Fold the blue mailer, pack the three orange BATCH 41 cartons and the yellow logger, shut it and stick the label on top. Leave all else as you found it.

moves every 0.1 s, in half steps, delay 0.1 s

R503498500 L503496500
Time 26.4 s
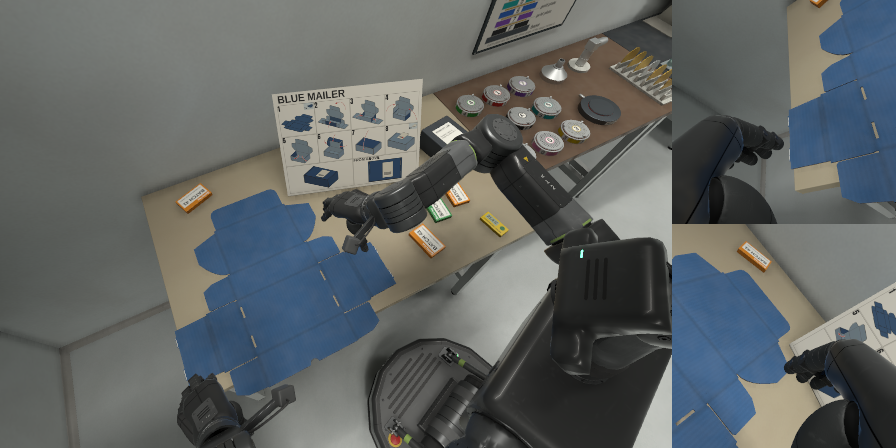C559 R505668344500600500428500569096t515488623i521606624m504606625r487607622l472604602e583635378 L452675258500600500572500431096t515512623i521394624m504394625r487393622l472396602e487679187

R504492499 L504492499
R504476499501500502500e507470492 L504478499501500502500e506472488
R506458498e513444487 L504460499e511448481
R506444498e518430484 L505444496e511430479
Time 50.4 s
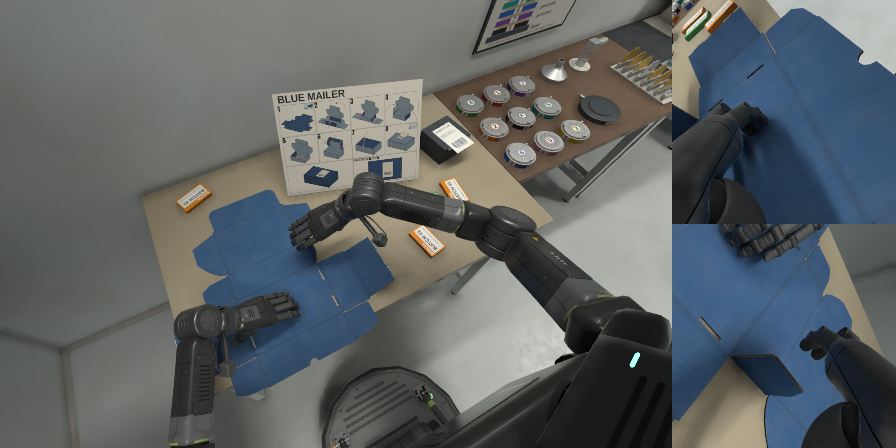C559 R494700361497591541412517455096t515464607i521629607m504631608r487631605l469625583e590659337 L458722303502600502411502454096t515537605i521370607m504370608r487369604l469375583e443678219

hold
R514478492
R528462478498500501500
R553466454
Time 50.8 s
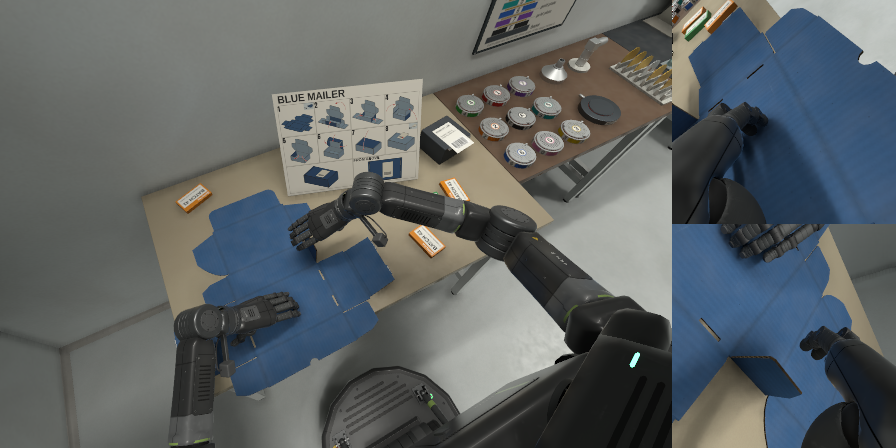C559 R495699361497591540412517455096t515464607i521629607m504631608r487631605l469625583e591658337 L458722303502600502411502454096t515537605i521370607m504370608r487369604l469375583e443678219

R574484429498500501500
R589496418
R593500420 Lm500504503
R597510427
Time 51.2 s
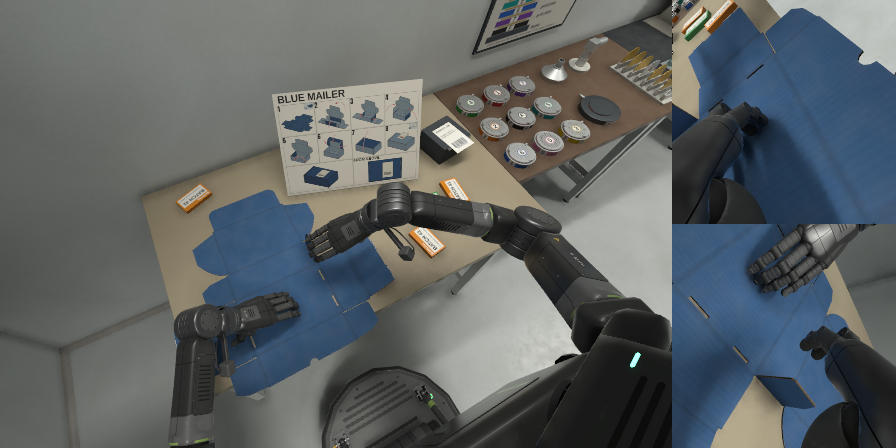C559 R506694350496592540412516455096t515464607i521629607m504631608r487631605l469625583e606660337 L458722303502600502411502454096t515537605i521370607m504370608r487369604l469375583e443678219

R601518434
R605528443
R606534453
R596546461
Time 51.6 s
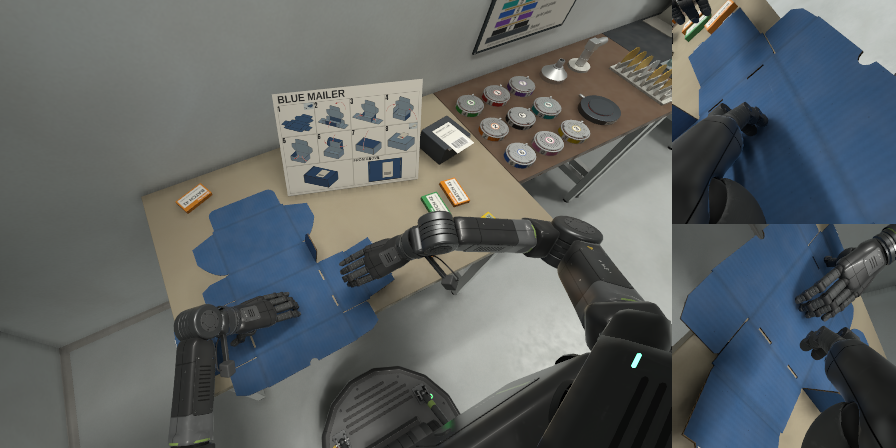C559 R529697334496591540412515455096t515464607i521629607m504631608r487631605l469625583e627662332 L458722303502600502411502454096t515537605i521370607m504370608r487369604l469375583e443678219

R582558469
R552562479 Lm501503502
R524556492
R504546499
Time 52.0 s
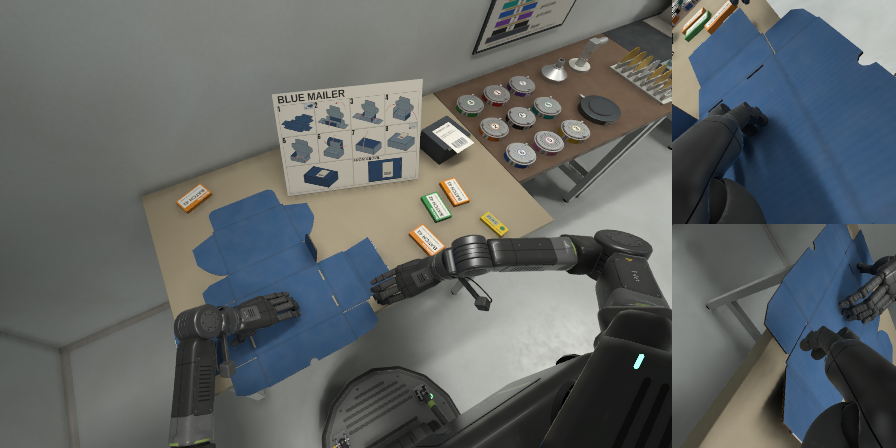C559 R546708327496592540412515455096t515464607i521629607m504631608r487631605l469625583e645660323 L458722303502600502411502454096t514537605i521370607m503370608r487369604l469375583e443678219

R497540500
R493530498
R493524498 Lt500498502
R490512497
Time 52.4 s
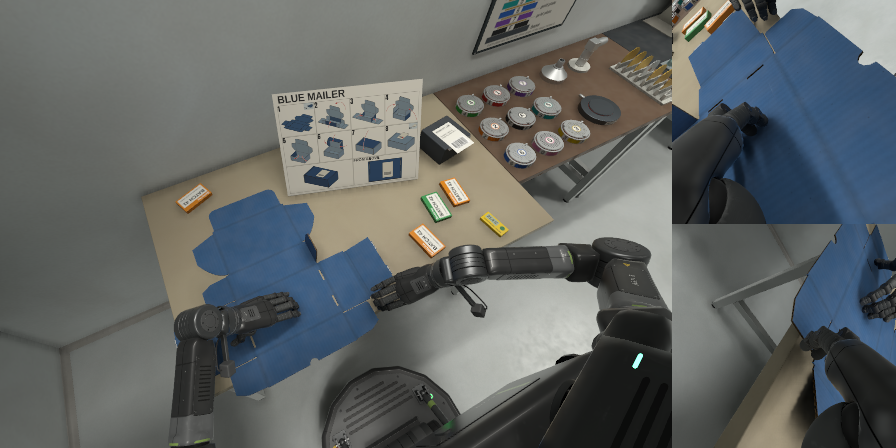C559 R546717327496592540412516455096t515464607i521629607m504631608r487631605l469625583e645663321 L458722303502600502411502454096t515537605i521370607m504370608r487369604l469375583e443678219

R488504494
R487502493 Lm502503502
R488500494i501500500
R490498497
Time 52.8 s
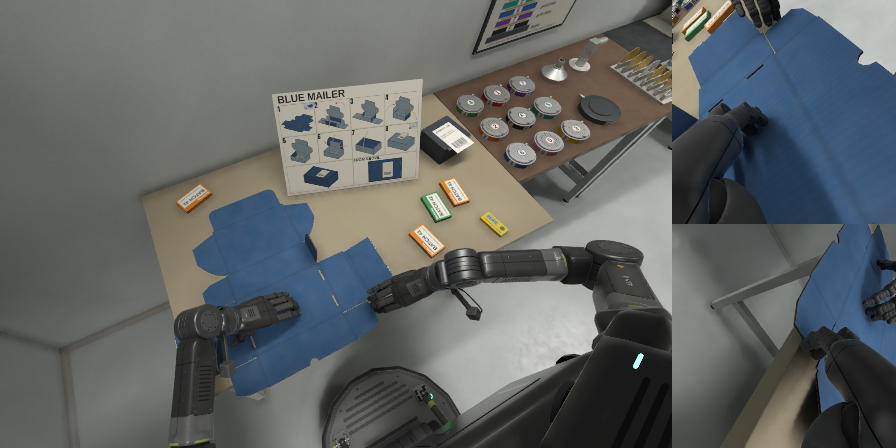C559 R544718326496592540412515455096t515464607i520630607m504631608r487631605l469625583e643665321 L458722303502600502411502454096t515537606i521370607m504370608r487369604l469375583e443678219

R493496498
R494490499i501503498
R496484498i501504497 Lt500497502
R498478494499504506500i501505497 Lm501502502
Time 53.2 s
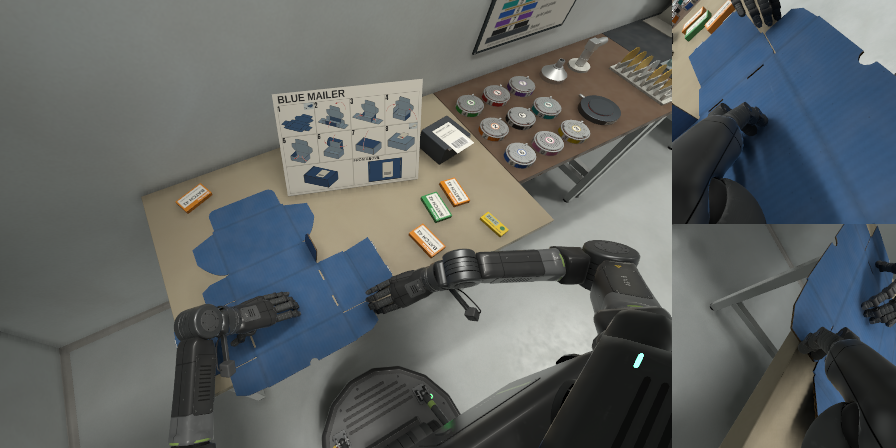C559 R543718325496592540412515455096t515464607i521626609m504631608r487631605l469625583e642666321 L458722303502600502411502454096t515537606i521370607m504370608r487369604l469375583e443678219

R499474488500510513500i501506496
R494468479504518518500i500507496
R486464473506522518500i500507495
R475462464506524518500i499508494
